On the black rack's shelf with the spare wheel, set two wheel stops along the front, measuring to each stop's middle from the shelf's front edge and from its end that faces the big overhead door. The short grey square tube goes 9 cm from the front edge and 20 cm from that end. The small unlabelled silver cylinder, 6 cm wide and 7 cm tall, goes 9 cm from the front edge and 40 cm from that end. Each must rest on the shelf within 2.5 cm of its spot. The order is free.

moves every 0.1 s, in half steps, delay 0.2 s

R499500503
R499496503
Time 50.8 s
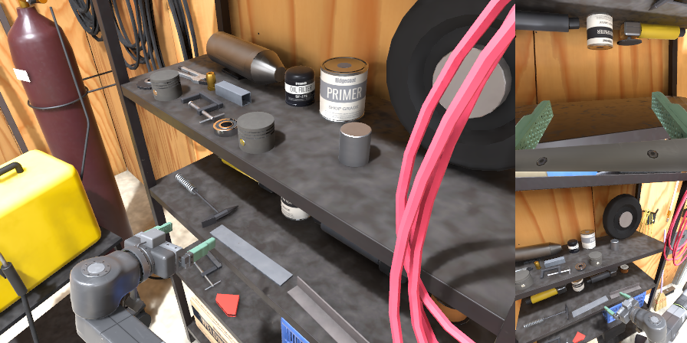C534 R453645410553529580416507553110e490634304

R498488501e500488500
R500476500e503476501
R500466500e500464500
R499456503e500458500
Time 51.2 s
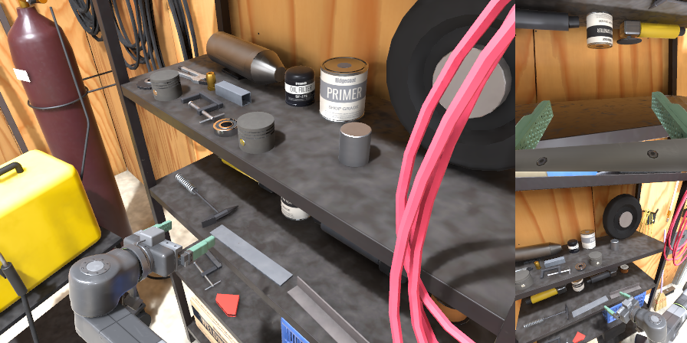C534 R453643410553529580416507553110e489633304

R499446503e498456501
R499452503e500458500
R498458501e500460500
R498460501e500460500
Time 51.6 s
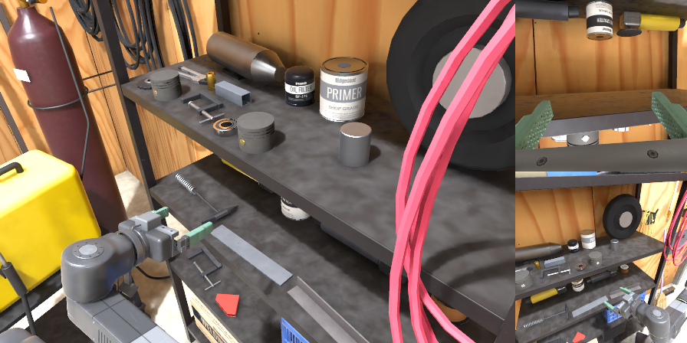C534 R453632410553529580416507553110e489622304

R501462502e500460500
R501460502e499458498
R499458503e500458500
R498460501e501458502
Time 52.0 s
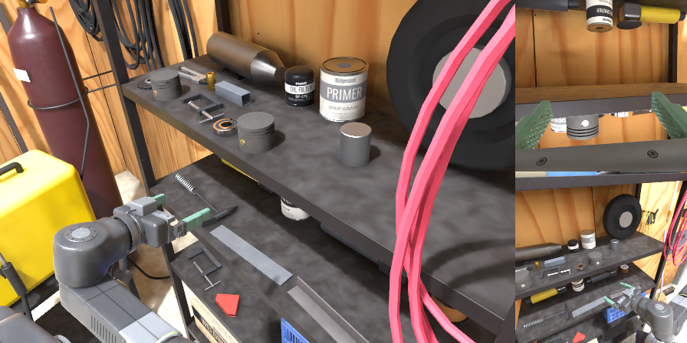C534 R453625410553529580416507553110e489616304

R498462501e500458500
R499460503e500458500
R499458503e499458498
R499458503e500458500
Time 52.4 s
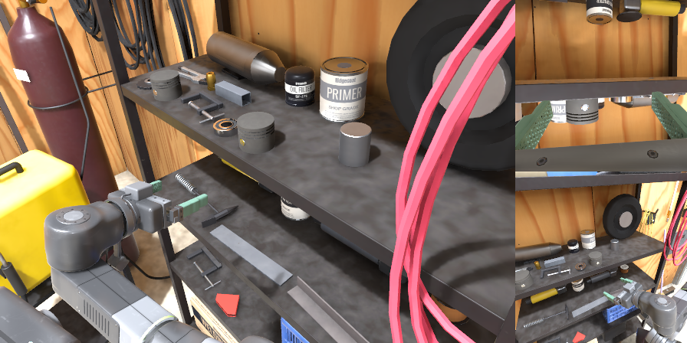C534 R453616410553529580416507553110e490607304

R500458500e500458500
R498458501e500458500
R499460503e500458500
R499464503e499458498
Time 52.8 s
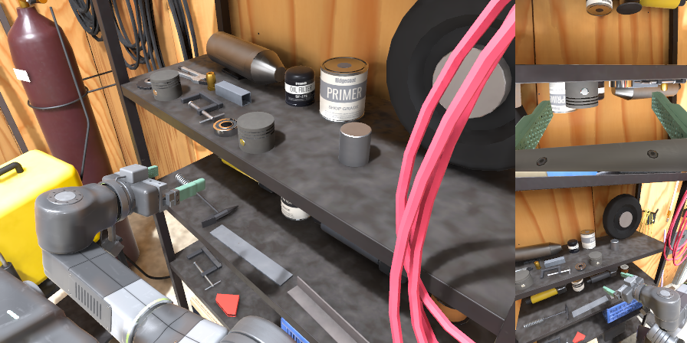C534 R453607410553529580416507553110e489598304

R499472503e500460500
R498484501e502474499
hold
hold
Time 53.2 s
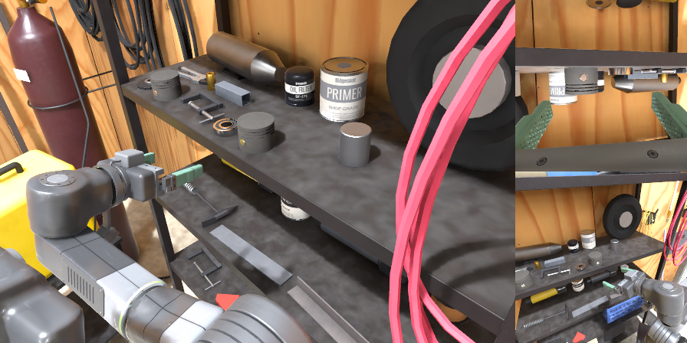C534 R453600410553529580416507553110e489589304

hold
hold
R507496519501508511496
R513496538501516522488
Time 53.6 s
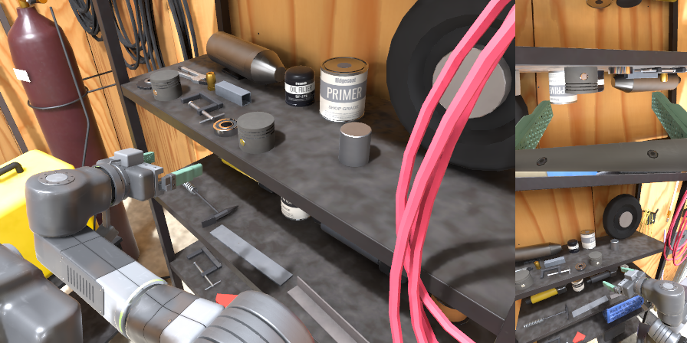C534 R453600410553529580416507553110e490588304

R516494559502524534500
R523492573502530543480
R525492583503532549500
R526494585504534551493
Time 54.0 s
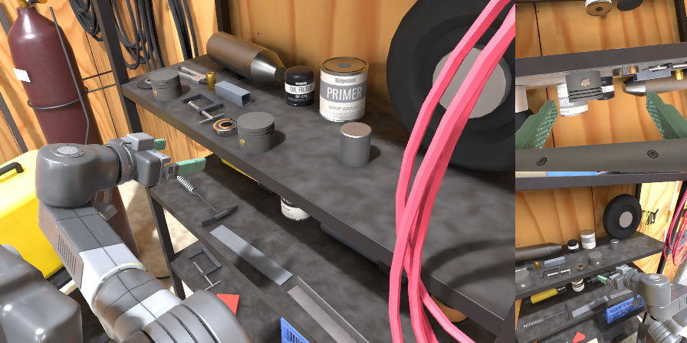C534 R456599419556539573424491564090e477583301

R526496585504536551500
R524496586503536549494
R524496586503534549500
R524496586504534551494
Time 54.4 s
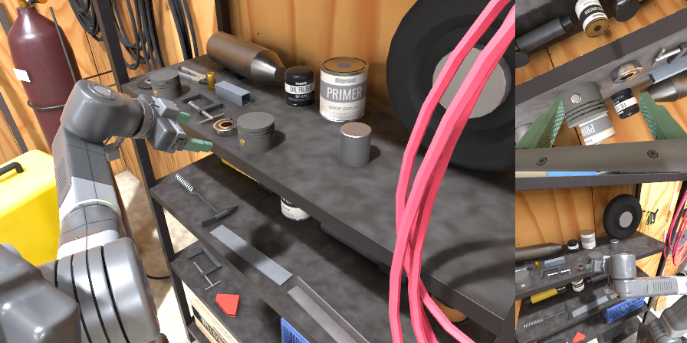C534 R462598436555559559451466580077e455574312

R524498586504536551500
R521498585504536551495
R521498585503534549500
R521498583505534548495
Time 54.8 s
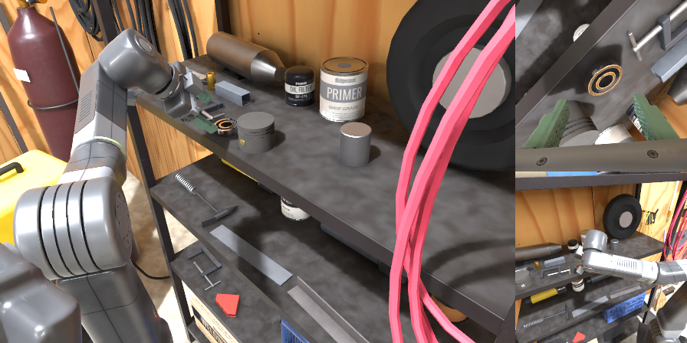C534 R467597455543577547489452587066e444570334

R521500585505536550500
R521500585504536551496
R520500586503534549500
R519498584505534548497
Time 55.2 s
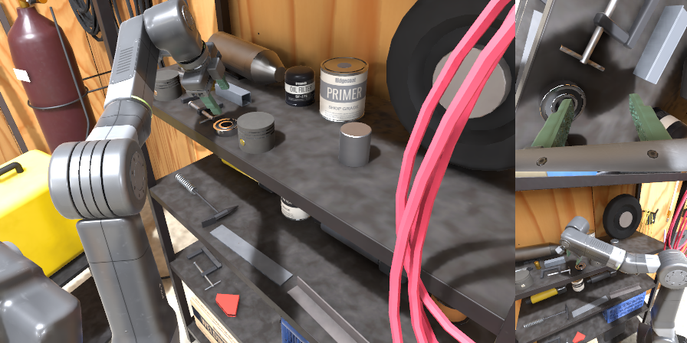C534 R471597473524588541530454583057e442571359

R517498580505532548500
R516498574503530545500
R514498560503524536500
R508498541503518525500
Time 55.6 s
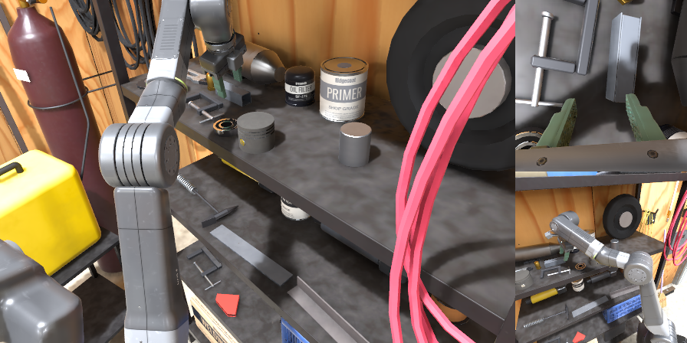C534 R475598491501592539564469571054e448579384

R503496516
R499496503502502504500
hold
hold
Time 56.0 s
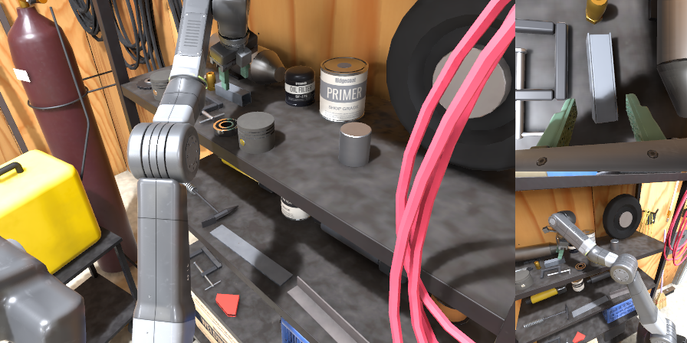C534 R477598499491591540575479563054e453587397

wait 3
R498496496
hold
R498498496
hold
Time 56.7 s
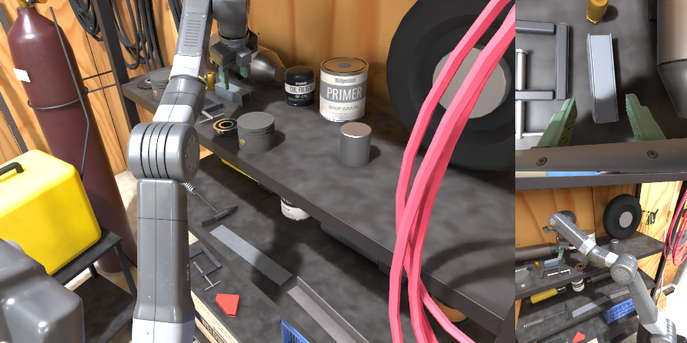C534 R477598499491591541575479563054e453587397

hold
R493510510
R489524525
R486538533500498500500
R487544530
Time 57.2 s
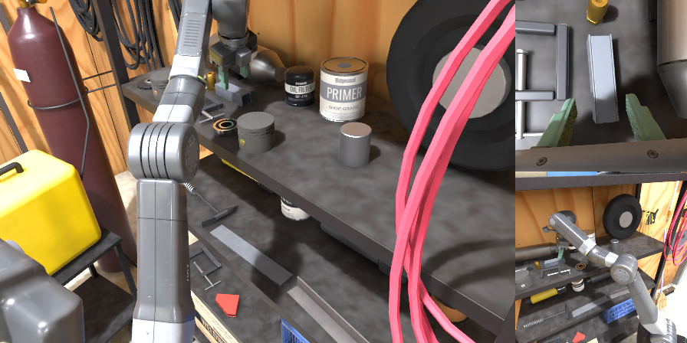C534 R477598499491591541575479563054e452587398

R490540522
R493530514500500500460
R496518506500500500460
R498506501502500499460
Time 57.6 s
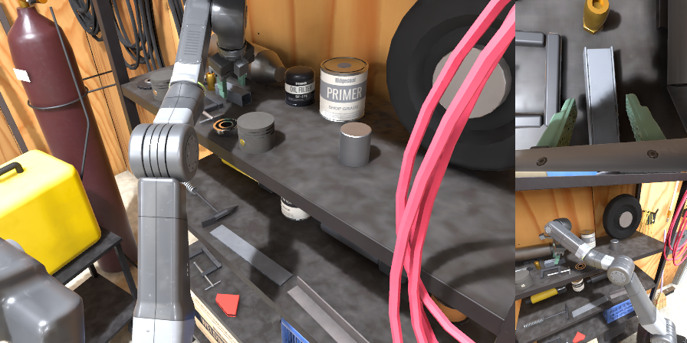C534 R474607506490591541574480564054e452589401

hold
R500498496500500500464
hold
hold
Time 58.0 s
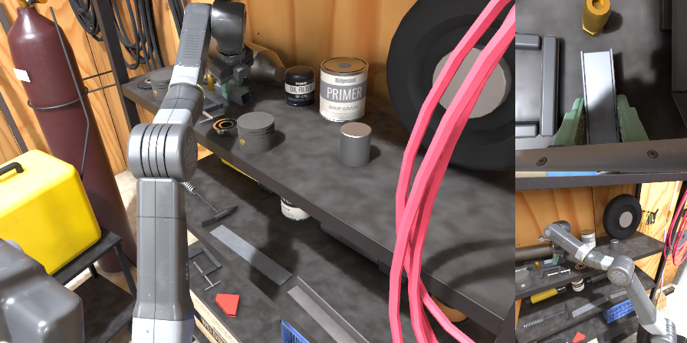C534 R474609507490591541574479564032e451588400

hold
hold
R501486497503500497500
R501470497506500493500
R495444494510500489500
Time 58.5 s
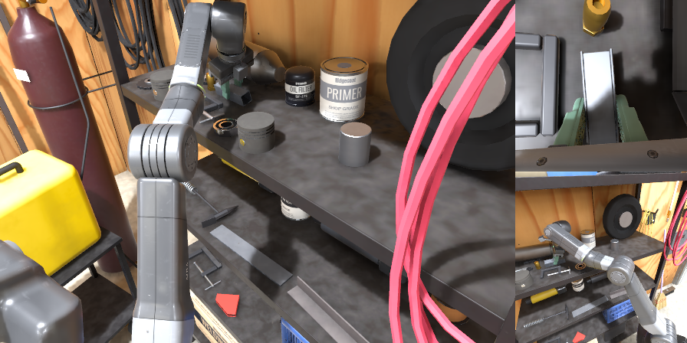C534 R474609507490591541574479564032e451589401

R491426489512500488500
R487422486512500488500
R487432486512500488500
R491448489508500490500
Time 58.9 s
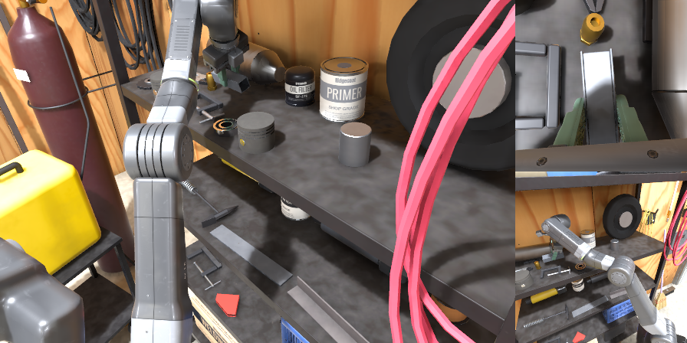C534 R473597506497588547572469562032e450588400

R491462491506500493500
R496482495503500497500
R498492496
R500496496
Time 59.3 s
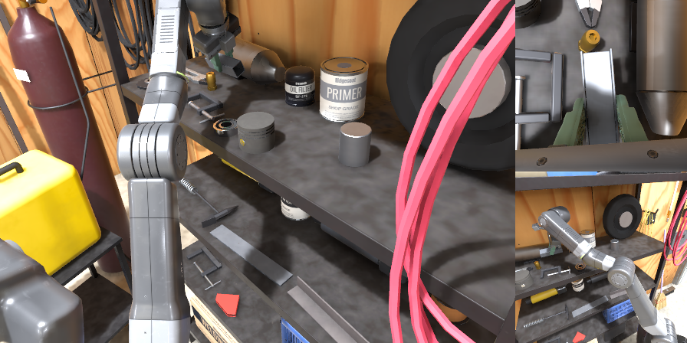C534 R471588505503586551570461560032e447588400

hold
R501496493501502502500
R511496480501512506500
R523496463499522512500
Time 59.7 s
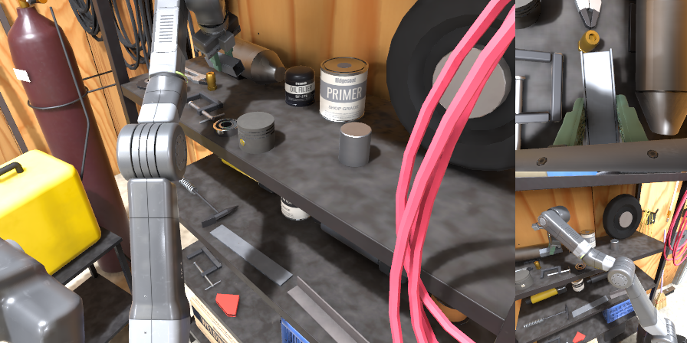C534 R471588505503586552570461560032e447587399

R537494441498534519500
R546494428496546526500
R554494420495552528500
R555494418497554528500
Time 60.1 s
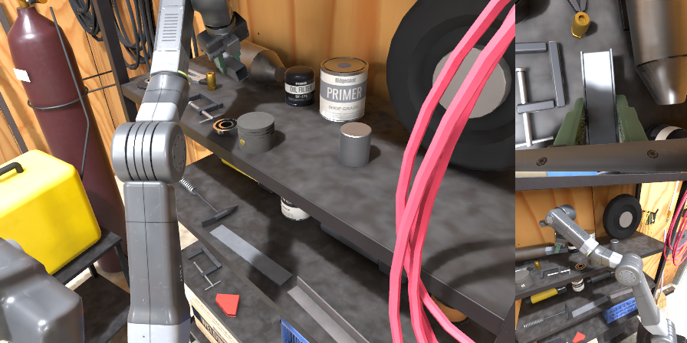C534 R477588496504587550584470545032e448583392

R556494415498556525500
R557494412499556522500
R557494412500558520500
R558496412500560515500
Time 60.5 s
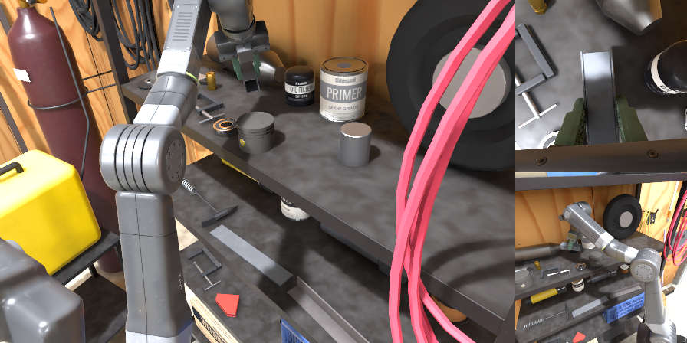C534 R490587477506588546600491502032e451576374

R558496410500560509500
R559496407500560504500
R559496407502560504500
R559498409503562501500
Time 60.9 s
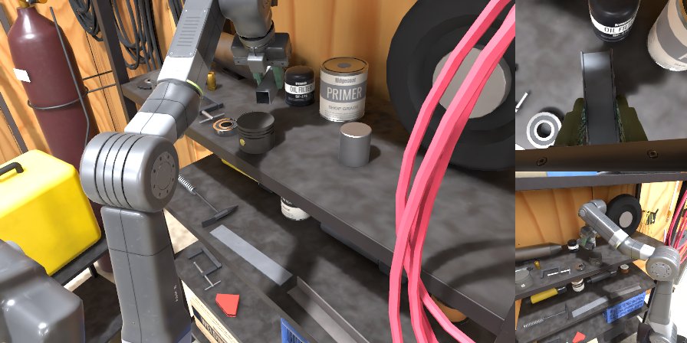C534 R501587461517589542593499464032e450573364

R559498409501562502500
R559496409501560502500
R559496409501560502500
R559498409503562501500
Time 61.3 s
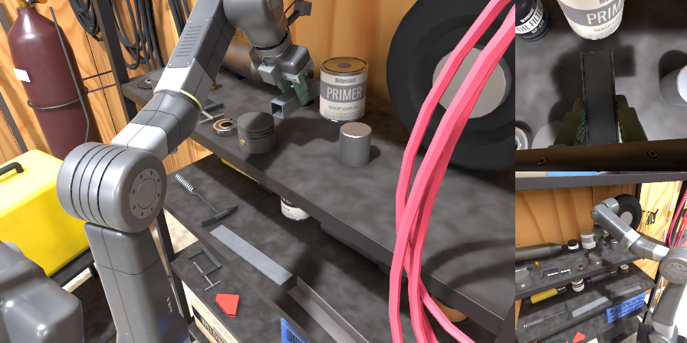C534 R515587441532589532568502427032e448571353

R559498409503562501500
R557498408501562502500
R558498410501562502500
R558500410501562502500
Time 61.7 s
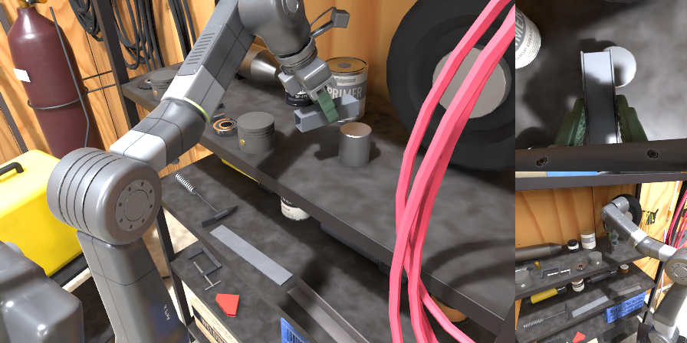C534 R527587422542589517529504404032e447570348

R558508410503560503500
R558516410503560503500
R558526410502562504500
R558532410502562504500
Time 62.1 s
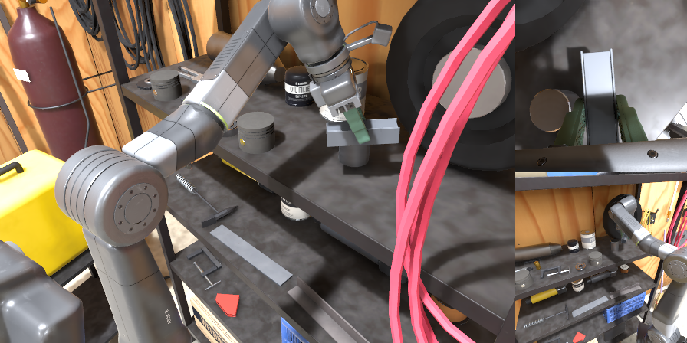C534 R540588403543590499484507402032e449570348

R558538410502562504500
R555542413502560504500
R547550425498550505500
R535556442497538508500
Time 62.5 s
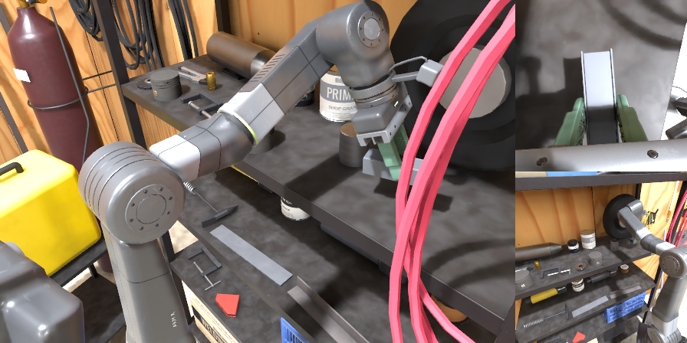C534 R554597381535592481437507422032e456571351

R518552467495522509500
R506542489494510507500
R499524498
R497510499498500501521
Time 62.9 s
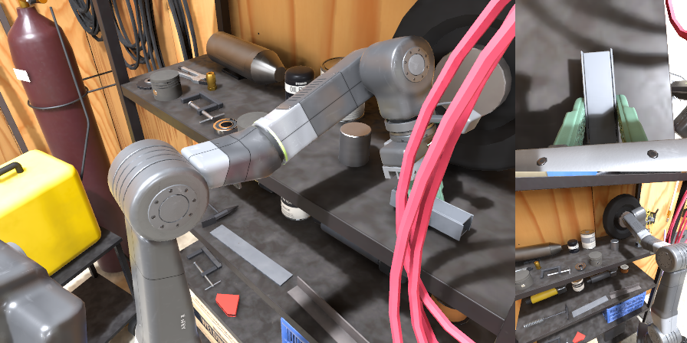C534 R559607373525593473424502435032e461572353

hold
hold
hold
hold
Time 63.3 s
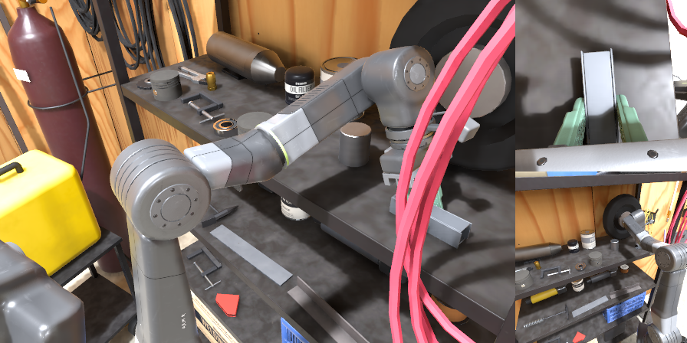C534 R559610373524593471423500436040e462572353

hold
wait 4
R496500502
hold
hold
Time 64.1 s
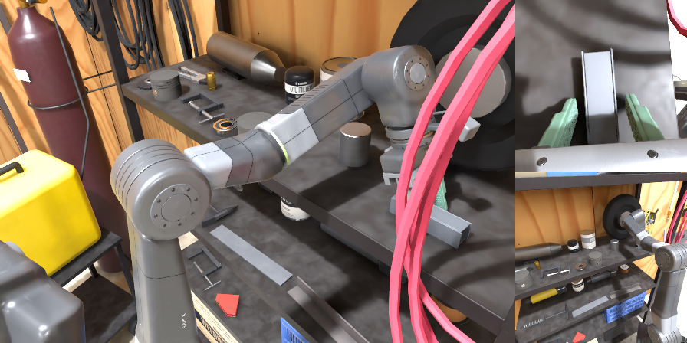C534 R559610373524593471423500436053e462572353

hold
R492480506
R486458513502498499505
R478440528501490497500
R470430545500480496514
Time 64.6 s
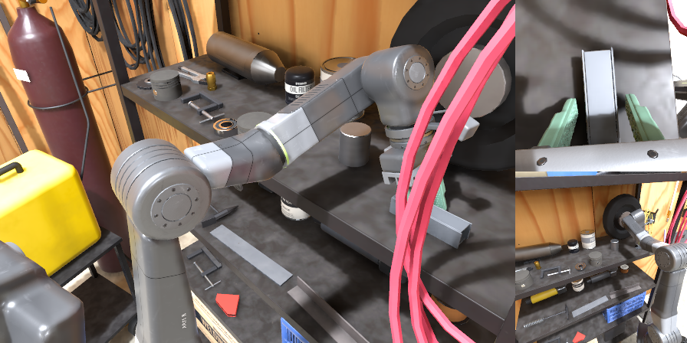C534 R559607374524593472424500436053e462572354

R464434561499464494500
R462448570500452496507
R461460573500446496500
R461468573500444496507
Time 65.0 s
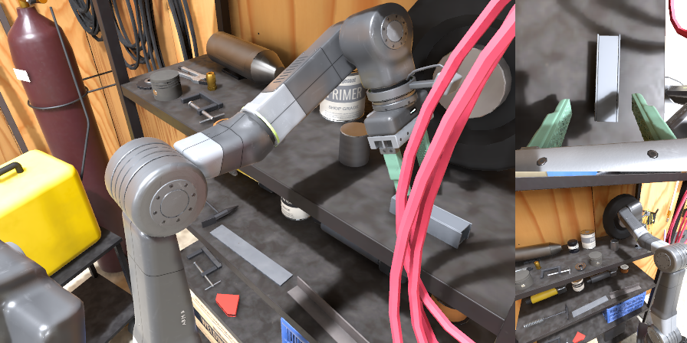C534 R554595382531592476434502425067e460572354

R459476574498444496500
R458484576499446498505
R458492576498446501500
R457498575498446501503
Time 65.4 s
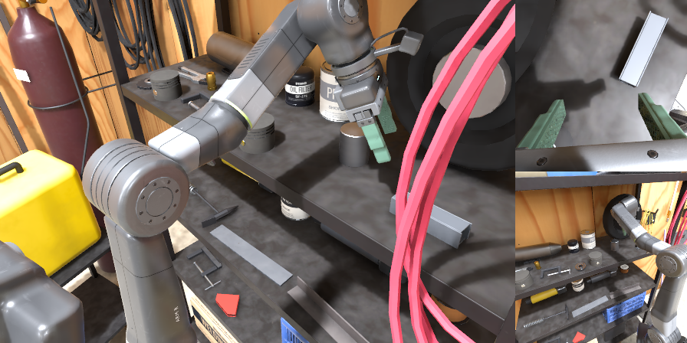C534 R546588398541591490469503405081e455571353

R460504571497448499500
R461508564498452501500
R470508549498462501500
R479506532498474501500
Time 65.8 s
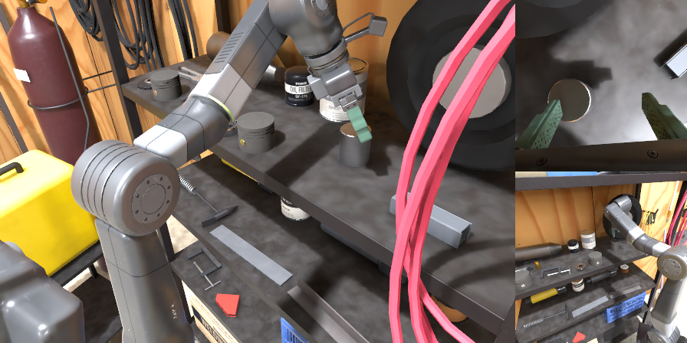C534 R537588414542591505509501400089e452571353

R490502516498486501500
R495500504
hold
hold
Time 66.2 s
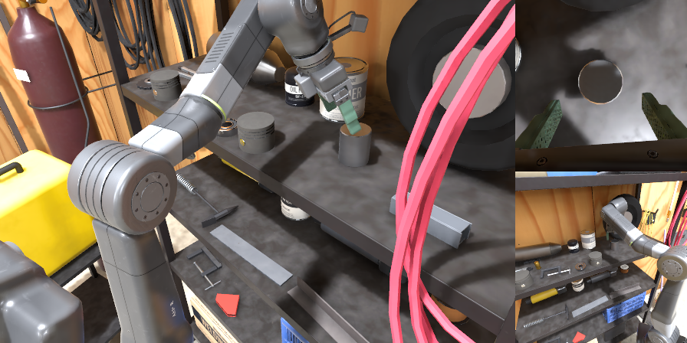C534 R533589422540591512529499404089e451571354

hold
hold
R499500498
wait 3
R507516501
R517534503
R522548505
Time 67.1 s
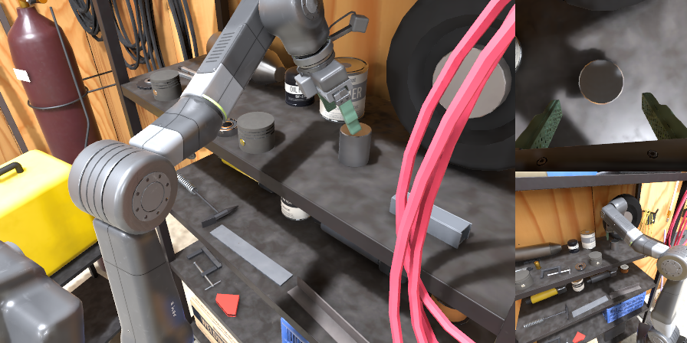C534 R533589422539591512529500404089e451571354

R522550505
R518546505
R516542506
R515536504
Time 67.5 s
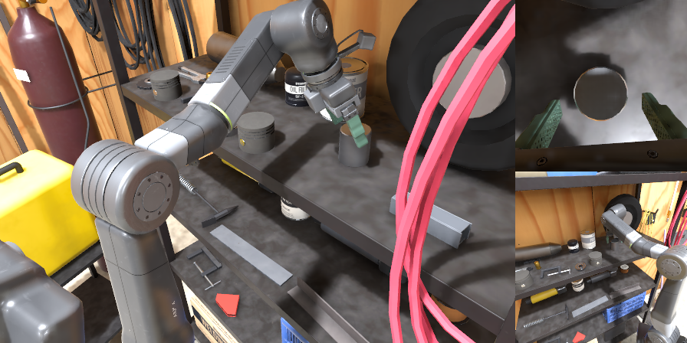C534 R537598423539591512529500404089e452571354

R512532503
R507518501
hold
hold
